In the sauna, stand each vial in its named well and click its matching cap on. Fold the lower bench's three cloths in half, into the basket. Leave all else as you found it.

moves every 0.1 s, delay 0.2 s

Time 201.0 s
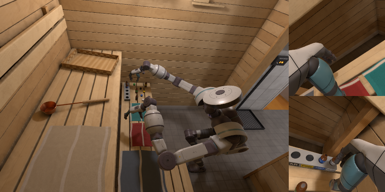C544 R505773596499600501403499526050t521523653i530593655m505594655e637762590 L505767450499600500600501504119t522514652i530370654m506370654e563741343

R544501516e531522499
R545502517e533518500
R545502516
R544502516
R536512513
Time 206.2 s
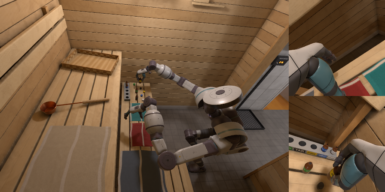C544 R514771593501600500403501526022t521534653i531578655m506576654e643765591 L505767450499600500600501504119t522514652i530370654m506370654e563741343

R462501477
R462500476
R462500476
R462501476
R465503478
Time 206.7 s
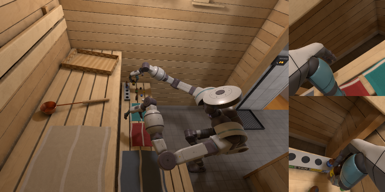C544 R494772581501600500403501525022t522534653i531578655m506576654e622767582 L505767450499600500600501504119t522514652i530370654m506370654e563741343

R469508481
R478517486
R486526491
R494530497
R499526499
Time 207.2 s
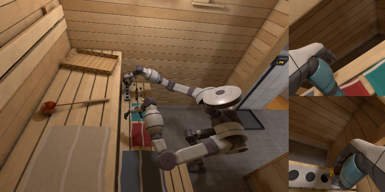C544 R481778573501600500403500525022t522534653i531578655m506576654e610770573 L505767450499600500600501504119t522514652i530370654m506370654e563741343

R501518500
R501512500
hold
R500502500
hold
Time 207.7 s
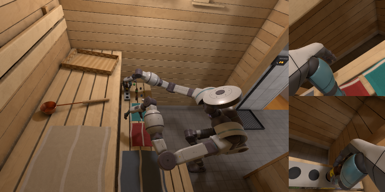C544 R480787573500600500403500525022t522534653i531578655m506576654e613774572 L505767450499600500600501504119t522514652i530370654m506370654e563741343

hold
R500501500
R499503500
R499506500
R500508500
R501509500
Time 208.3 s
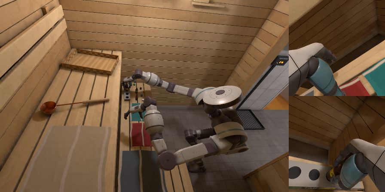C544 R480788573500600500403500525022t522534653i531578655m506576654e613774572 L505767450499600500600501504119t522514652i530370654m506370654e563741343

R500508500
R500508500
R500508500
R500507500
R500504500
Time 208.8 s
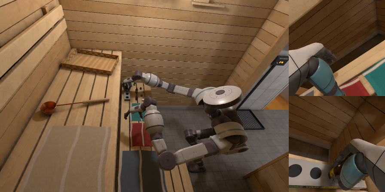C544 R480793573500600500403500525022t522534653i531578655m506576654e614776572 L505767450499600500600501504119t522514652i530370654m506370654e563741343

R500502500
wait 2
Rt501509498i499493498m500498499
R500501500t500501500i500499500m500499500
Rt500499500i500501500m500501500
hold
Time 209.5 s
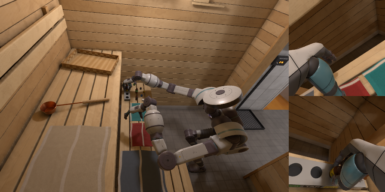C544 R480794573500600500403500525023t521534653i530578655m506576654e614777572 L505767450499600500600501504119t522514652i530370654m506370654e563741343

Rt500500499i500501500m500502500
Rt500499500i500501500
Rt500496500i500505500m500506500
Rt500491500i500511499m500511500
Rt500489500i499512499m500513500
Rt500493500i499509500m500510500
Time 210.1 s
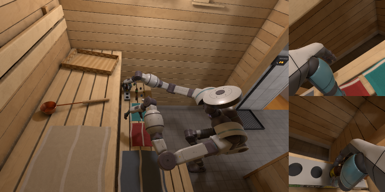C544 R480794573500600500403500525035t521528653i531585655m505583654e614777572 L505767450499600500600501504119t522514652i530370654m506370654e563741343

Rt500498500
Rt500501500i500501500
hold
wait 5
R500493500
R500485500
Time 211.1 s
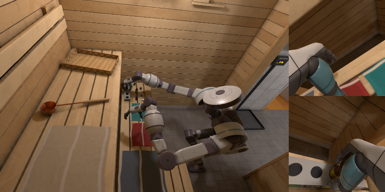C544 R480794573500600500403500525050t521522653i530593654m505593654e614777572 L505767450499600500600501504119t522514652i530370654m506370654e563741343

R500474500
R500469500
R502464498
R507464494
R515472486
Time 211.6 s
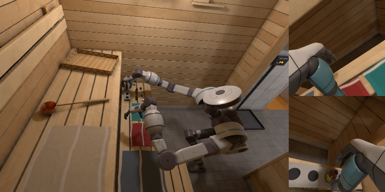C544 R480781572500600500403500525050t521522653i530593654m505593654e611772572 L505767450499600500600501504119t522514652i530370654m506370654e563741343

R524484479
R531495474e520504511
R534499471e523505512
R536500469499500499500
R536501469
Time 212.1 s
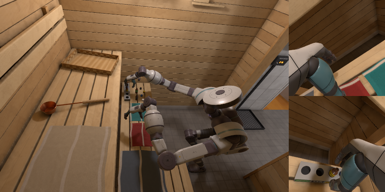C544 R493773562499600501403499526050t521522653i530593654m505593654e618772577 L505767450500600500600500504119t522514652i530370654m506370654e563741343

R535501469
R533504471
R527513477
R519524484
R510535492
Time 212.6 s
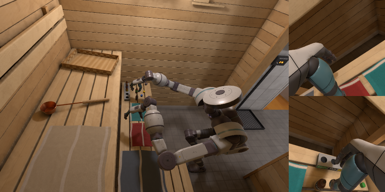C544 R509775547499600501403499526050t521522653i530593654m505593654e628776580 L505767450499600500600501504119t522514652i530370654m506370654e563741343

R503540497
R500538499
R500530500
R501520501
R500512500
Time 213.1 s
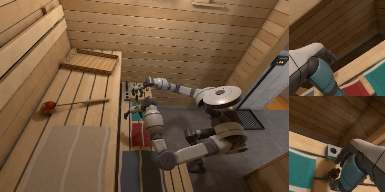C544 R512792545500600500403500526050t521522653i530593654m505593654e636782579 L505767450499600500600501504119t522514652i530370654m506370654e563741343

R500506500
R500502500
hold
hold
Rt500503500i500497500m500497500
Rt500505500i500496500m500495500
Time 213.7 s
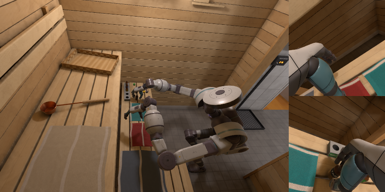C544 R512796545500600500403500526050t521523653i530593654m505593654e637784579 L505767450499600500600501504119t522514652i530370654m506370654e563741343

Ri500496500
Rt500504500i500496500m500495500
Rt500503500i500496500m500495500
Rt500503500i500496500m500495500
Rt500503500i500496500m500495500
Rt500503500i500496500m500495500
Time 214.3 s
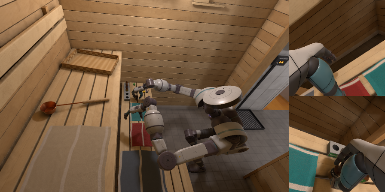C544 R512796545500600500403500526037t521529653i530586654m505585654e637783579 L505767450499600500600501504119t522514652i530370654m506370654e563741343

Rt500503500i500496500m500495500
Rt500503500i500496500m500495500
Rt500504500i500496500m500495500
Rt500504500i500496500m501500500
Rt500502500i500499500m500499500
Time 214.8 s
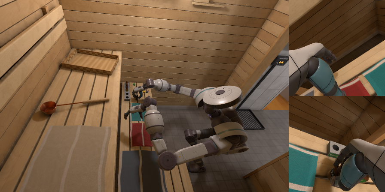C544 R512796545500600500403500526026t521532653i530581654m505578655e637783579 L505767450499600500600501504119t522514652i530370654m506370654e563741343

Rt500508498i500495498m500497498
Rt501514496i500491497m500494497
Rt501511497i500493498m500495498
Rt501512497i500493498
hold
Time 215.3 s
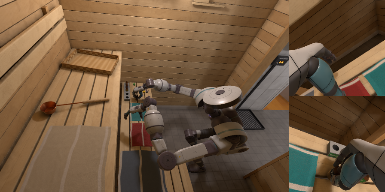C544 R512796545500600500403500526023t522534653i530579654m505577654e637784579 L505767450499600500600501504119t522514652i530370654m506370654e563741343

Rt501511498m501495499
hold
hold
R500493500
R500485500
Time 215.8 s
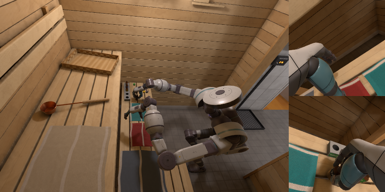C544 R512796545500600500403500526023t522534653i530579654m506577655e637783579 L505767450499600500600501504119t522514652i530370654m506370654e563741343

R499475500t501512497i499492498
R498470501
R491469504t501514497i499491498m500495498
R483473508t501516496i499490497m500494498
R472483512t501517496i500489497
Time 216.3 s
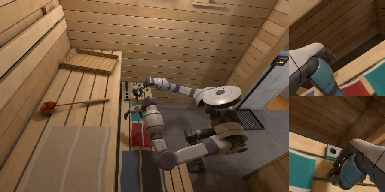C544 R511785545500600500403500526023t522534653i530579654m506577655e632779579 L505767450499600500600501504119t522514652i530370654m506370654e563741343

R464493515
R459499518
R458501518
R460502518
R464505516
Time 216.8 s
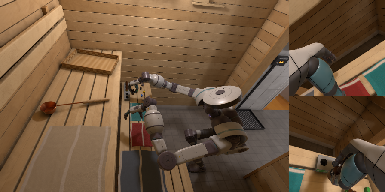C544 R495779553501600500403501526022t522535653i531579655m505577655e617776574 L505767450499600500600501504119t522514652i530370654m506370654e563741343

R476513511
R489519504
R498518501
R500512500
R500506500
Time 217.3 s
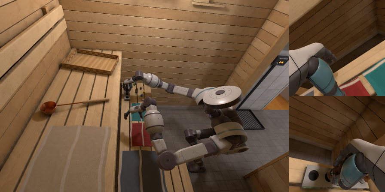C544 R482785558501600499403501526022t522535653i531579655m505577655e611777570 L505767450499600500600501504119t522514652i530370654m506370654e563741343

hold
hold
hold
R499501500
R499502501
R499505501
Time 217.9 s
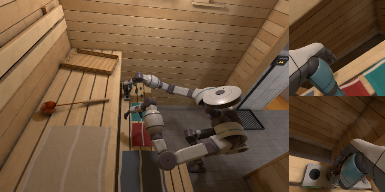C544 R482787558500600500403500526022t522535653i531579655m505577655e612777570 L505767450499600500600501504119t522514652i530370654m506370654e563741343

R500507500
R501509500
R501509500
R500508500
R499507499
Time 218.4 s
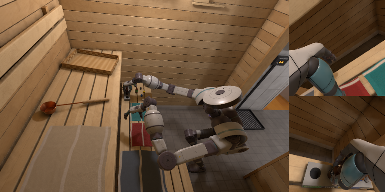C544 R482791558500600500403500526022t522535653i531579655m505577655e613779570 L505767450499600500600501504119t522514652i530370654m506370654e563741343

R500506499
R500504500
R500502500
hold
hold
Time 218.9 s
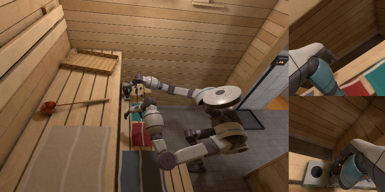C544 R482794558500600500403500526022t522535653i531579655m505577655e614780569 L505767450499600500600501504119t522514652i530370654m506370654e563741343

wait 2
Rt502512497i499492498m501495498
Rt501504499i500497499m500498499
Rt500499500i500501500m500501500
hold
Rt500499500i500501500m500501500
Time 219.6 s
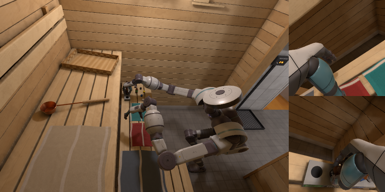C544 R482794558500600500403500526024t522534653i531580655m505577655e614780569 L505767450499600500600501504119t522514652i530370654m506370654e563741343

Ri500501500m500501500
Rt500497500i500503500m500503500
Rt500494500i500507500m500509500
Rt500491500i499509500m500513500
Rt500491500i499509500m500512500
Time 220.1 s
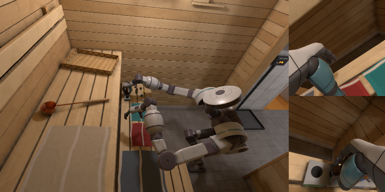C544 R482794558500600500403500526032t522530653i531584655m505582655e614780569 L505767450499600500600501504119t522514652i530370654m506370654e563741343

Rt500495500
Rm500502500
hold
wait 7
R500493500
R500484500
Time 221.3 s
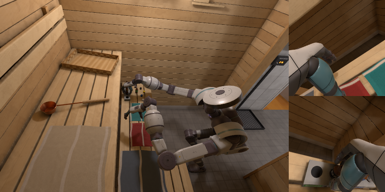C544 R482794558500600500403500526050t522522653i530593655m505593655e614780569 L505767450499600500600501504119t522514652i530370654m506370654e563741343

R500474500
R500468501e493485504
R503464502
R508464505
R518474511
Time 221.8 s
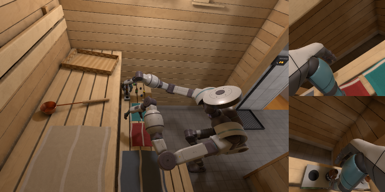C544 R482781558500600500403500526050t522522653i530593655m505593655e611774571 L505767450499600500600501504119t522514652i530370654m506370654e563741343

R527484517
R535494522
R539498523
R539501524
R537503523
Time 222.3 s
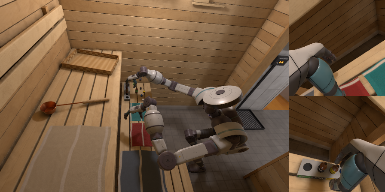C544 R497773567500600500403500526050t522522653i530593655m505593655e623771580 L505767450499600500600501504119t522514652i530370654m506370654e563741343

R530512518
R521523512
R510535507
R503540503
R501538500
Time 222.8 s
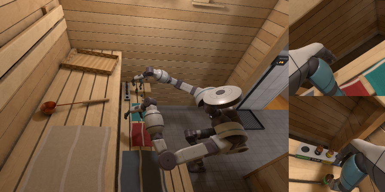C544 R510781575500600500403500526050t522522653i530593655m505593655e640772586 L505767450499600500600501504119t522514652i530370654m506370654e563741343

R500530500
R500520500
R500513500
R500506500
R500502500
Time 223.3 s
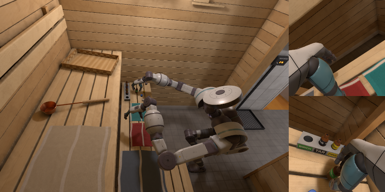C544 R510795575500600500403500526050t522522653i530593655m505593655e644777585 L505767450499600500600501504119t522514652i530370654m506370654e563741343

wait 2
Rt500504500i500496500m500496500
Rt500506500i500494500m500494500
Ri500494500m500494500
Rt500504500i500494500m500494500
Rt500504500i500494500m500494500
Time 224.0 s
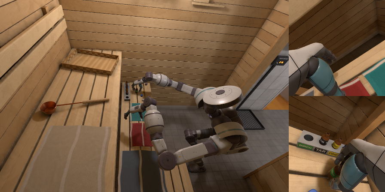C544 R510796575500600500403500526041t522527653i530589655m505589655e644777585 L505767450499600500600501504119t522514652i530370654m506370654e563741343

Ri500494500m500494500
Rt500504500i500494500m500494500
Rt500504500i500494500m500494500
Rt499504500i500494500m500494500
Rt499500500i500499500m500494500
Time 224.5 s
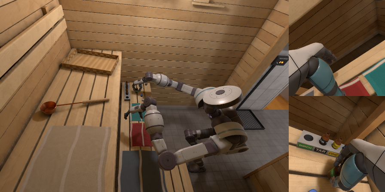C544 R510796575500600500403500526028t522532653i530580655m505580655e644777585 L505767450499600500600501504119t522514652i530370654m506370654e563741343

Rt500504499i500496499m500498499
Rt501511497i500492497m501497498
Rt501515496i500491497
Rt501514497m501496498
Rt501514497i499491497m500495498
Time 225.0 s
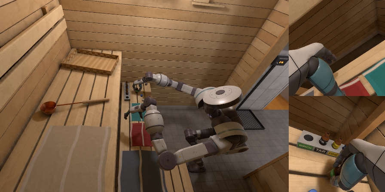C544 R510796575500600500403500526023t522533653i530577655m506576655e644777585 L505767450499600500600501504119t522514652i530370654m506370654e563741343

Ri499490497
hold
Rt502515497
hold
R500496500i500489497m500494498
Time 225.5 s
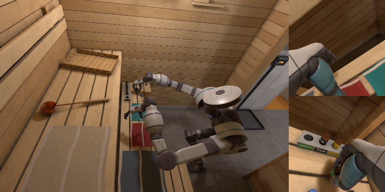C544 R510796575500600500403500526023t522533653i530577655m506576655e644777585 L505767450499600500600501504119t522514652i530370654m506370654e563741343

R500490500t502516496
R500481499
R499474499
R498472495t502518495i499488496
R496475488m501494497
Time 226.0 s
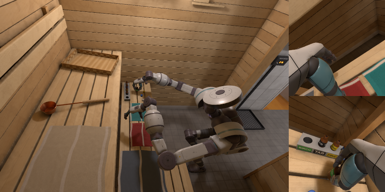C544 R510789575500600500403500526022t522534653i530577655m505576655e642775585 L505767450499600500600501504119t522514652i530370654m506370654e563741343

R493481479
R489489471
R487495466
R486498464
R485497466
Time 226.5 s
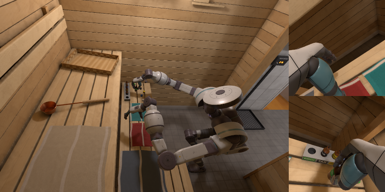C544 R506781564500600500403500526022t522534653i530577655m505576655e633774583 L505767450499600500600501504119t522514652i530370654m506370654e563741343

R482499469
R477499473
R471501478
R468502482
R466503484
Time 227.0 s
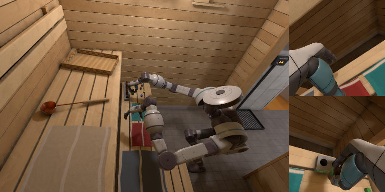C544 R495780549500600500403500526022t522534653i530577655m505576655e619777574 L505767450499600500600501504119t522514652i530370654m506370654e563741343

R472506488
R483512493
R493515498
R498514499
R500508500
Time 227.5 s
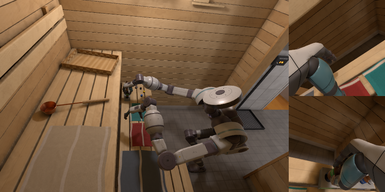C544 R483785544501600500403501526022t522534653i530577655m505576655e609779566 L505767450499600500600501504119t522514652i530370654m506370654e563741343

R500503500500500501500
hold
hold
R500500500500500499500
R500501500500500498500
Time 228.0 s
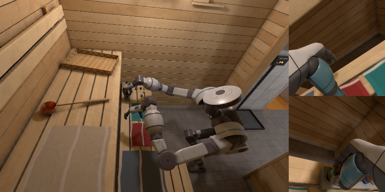C544 R483787544500600500403500526022t522534653i530577655m505576655e610780566 L505767450499600500600501504119t522514652i530370654m506370654e563741343

R500501500500500497500
R499502500
R499504500500500499500
R500507500
R500508500
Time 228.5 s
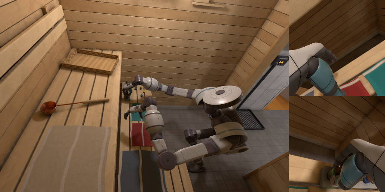C544 R483788543503600500403503526022t522534653i530577655m505576655e609780565 L505767450499600500600501504119t522514652i530370654m506370654e563741343

R500509500
R500509500
R500508501
R500506501
R501504500
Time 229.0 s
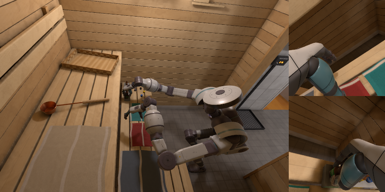C544 R483793543503600500403503526022t522534653i530577655m505576655e610782565 L505767450499600500600501504119t522514652i530370654m506370654e563741343

hold
R500500500
hold
hold
R500501500t501514497i500490497m500495498
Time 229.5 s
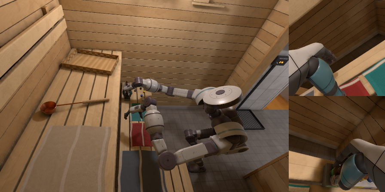C544 R483794544503600500403503526022t522534653i530577655m505576655e610782565 L505767450499600500600501504119t522514652i530370654m506370654e563741343

Rt500505499i500497499m500498499
R500500500t500499500i500501500m500501500
hold
Rt500499500i500501500m500501500
Rm500501500
Rt500497500i500503500m500503500
Rt500493500i499509500m500509500
Rt500491500i499512500m501512500
Rt500491500i500511500m501512500
Rt500495500
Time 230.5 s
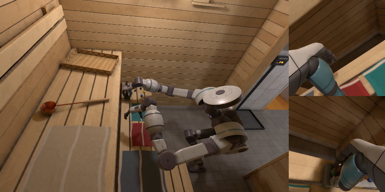C544 R483794544503600500403503526036t522527653i530585655m505584655e610782565 L505767450499600500600501504119t522514652i530370654m506370654e563741343

Rt500499500
Rt500501500
hold
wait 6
R500493500
R500485500
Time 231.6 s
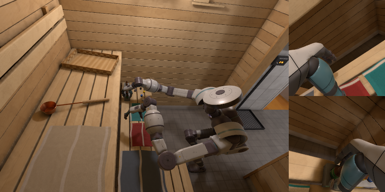C544 R483794544503600500403503526050t521522653i530593655m506594655e610782565 L505767450499600500600501504119t522514652i530370654m506370654e563741343

R500475500
R501471500
R507469500e495486506
R515473500
R527481500
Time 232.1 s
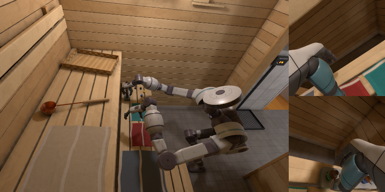C544 R484782544503600500403503526050t521522653i530593655m506594655e607777566 L505767450499600500600501504119t522514652i530370654m506370654e563741343

R536491500
R543500501
R544505501
R544511501
R543515500500500500500
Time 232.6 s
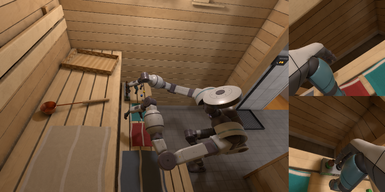C544 R502778544502600500403502526050t521522653i530593655m506594655e621777575 L505767450499600500600501504119t522514652i530370654m506370654e563741343

R542518501
R541520500499500501500
R538522501
R534525500
R523529500500499500500
